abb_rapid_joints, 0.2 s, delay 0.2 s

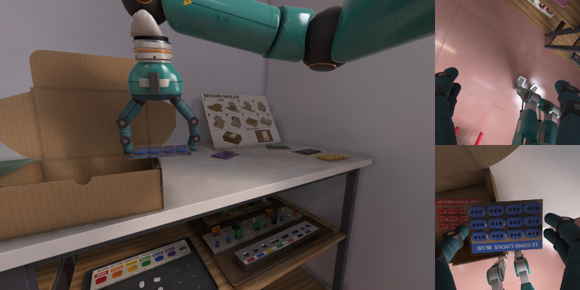R joints 106 54 -61 104 -101 101 -4, 538 -119 890, 19 -9 -98, -25 -97 4, 103, tips 0 -62 145, 12 58 147, -12 58 146. L joints 101 143 -78 137 -72 75 -41, 277 454 914, 7 3 -100, 50 -87 1, 126, tips 0 75 145, 12 -74 147, -12 -74 147. Torso joints 373. Base. Camera 176 -45 952, 86 -47 -18, -48 -88 0
T_ROB_R: MoveAbsJ [105.6,53.7,-61.0,104.1,-101.1,100.6,-4.1], vmax, fine, tool0;
T_ROB_R: g_MoveTo 102.9;
T_ROB_R: Set_thumb [0.0,-62.3,145.2];
T_ROB_R: Set_index [11.5,57.5,146.8];
T_ROB_R: Set_middle [-11.5,57.9,146.4];
T_ROB_L: MoveAbsJ [101.5,142.6,-77.8,137.0,-72.4,75.5,-41.4], vmax, fine, tool0;
T_ROB_L: g_MoveTo 126.1;
T_ROB_L: Set_thumb [0.0,75.3,145.2];
T_ROB_L: Set_index [11.5,-74.1,146.8];
T_ROB_L: Set_middle [-11.5,-73.8,146.7];
Set_torso [373.4];
Set_base [0.0,0.0,0.0];

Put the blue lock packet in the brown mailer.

T_ROB_R: MoveAbsJ [111.1,37.7,-64.0,89.7,-103.9,99.3,-9.0], vmax, fine, tool0;
T_ROB_R: g_MoveTo 88.3;
T_ROB_R: Set_thumb [0.0,-50.5,146.5];
T_ROB_R: Set_index [11.5,49.7,147.6];
T_ROB_R: Set_middle [-11.5,47.6,147.2];
T_ROB_L: MoveAbsJ [101.5,142.6,-77.8,137.1,-72.4,75.5,-41.4], vmax, fine, tool0;
T_ROB_L: Set_thumb [0.0,75.2,145.3];
T_ROB_L: Set_index [11.5,-73.6,146.7];
T_ROB_L: Set_middle [-11.5,-73.7,146.8];
